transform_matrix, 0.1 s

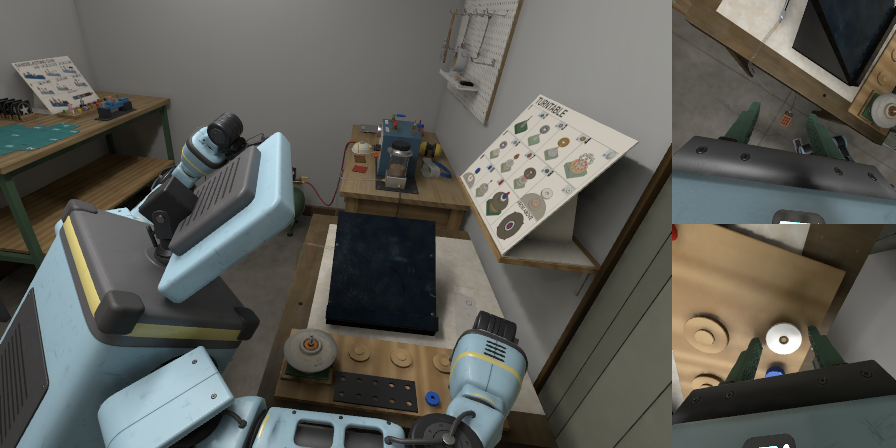R 607 -408 31, -1 0 -100, -27 -96 1, 65. L 484 272 280, 38 -19 -91, -42 -91 1, 65. Base. Camera 26 -569 756, 58 64 -51, 77 -63 8
right matrix: 0.964 -0.267 -0.010 0.607 -0.267 -0.964 -0.003 -0.408 -0.009 0.005 -1.000 0.031; gripper: 0.065
left matrix: 0.821 -0.423 0.382 0.484 -0.381 -0.906 -0.185 0.272 0.425 0.007 -0.905 0.280; gripper: 0.065
base: 0.000 0.000 0.000

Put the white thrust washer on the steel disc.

right matrix: 0.964 -0.267 -0.010 0.607 -0.267 -0.964 -0.002 -0.408 -0.009 0.005 -1.000 0.031
